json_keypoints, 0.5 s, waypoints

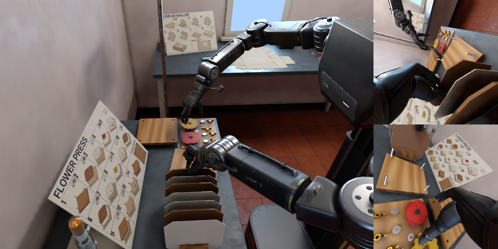R 534 -245 116, 0 0 -100, 77 64 0, 81, tips 13 -11 103, 20 89 104, 5 90 105, -9 33 56, -18 32 51. L 564 96 165, 50 0 -87, 0 100 0, 3, tips 13 -31 104, 20 -47 105, 5 -47 105, -8 -33 55, -18 -33 50. Base. Camera 596 610 736, -3 -79 -61, -100 4 0
{"right": {"points": [534.4, -244.9, 235.6, 495.5, -277.3, 115.8, 572.8, -212.9, 115.5], "thumb": [12.7, -10.6, 103.2], "index": [19.9, 88.9, 104.3], "middle": [5.3, 89.6, 105.3], "ring": [-8.5, 33.4, 56.0], "little": [-18.2, 32.3, 50.5]}, "left": {"points": [504.5, 96.3, 268.6, 564.1, 107.9, 164.5, 564.1, 84.5, 164.5], "thumb": [12.5, -31.0, 104.4], "index": [20.3, -46.7, 105.5], "middle": [5.2, -47.2, 105.1], "ring": [-8.4, -33.4, 55.2], "little": [-18.3, -32.9, 49.8]}, "base": [0.0, 0.0, 0.000]}

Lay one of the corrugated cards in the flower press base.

{"right": {"points": [534.4, -244.9, 235.6, 495.5, -277.4, 115.7, 572.8, -212.9, 115.4], "thumb": [12.5, -10.3, 103.3], "middle": [4.8, 89.6, 105.3], "ring": [-8.5, 33.4, 56.1], "little": [-17.7, 32.3, 50.7]}, "left": {"points": [503.9, 96.0, 264.2, 563.6, 105.9, 160.2, 563.6, 85.9, 160.2], "thumb": [14.6, -50.1, 96.9], "index": [18.2, -37.5, 102.4], "middle": [4.4, -38.8, 101.6], "ring": [-8.4, -33.4, 53.2], "little": [-17.3, -32.9, 47.8]}}
